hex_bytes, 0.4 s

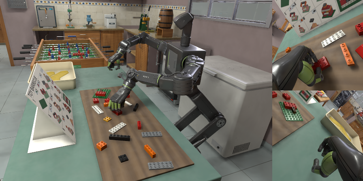R -158 494 1443, 0 100 0, -86 0 -51, 13, tips 17 27 107, 17 67 108, 6 43 74, -10 40 67, -22 39 60. L -89 558 934, -1 100 1, 74 0 67, 8, tips 17 -30 106, 18 -64 107, 6 -43 74, -10 -41 66, -22 -39 59. Base. Camera 581, 2 42 91, 100 -4 0

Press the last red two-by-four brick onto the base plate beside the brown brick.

800800800800800800DE68008008008008008008008008008008008008008008008007FC7DD800800800FFF8087CA7D580E8447D58008017D78008017E180B8007D9800800800
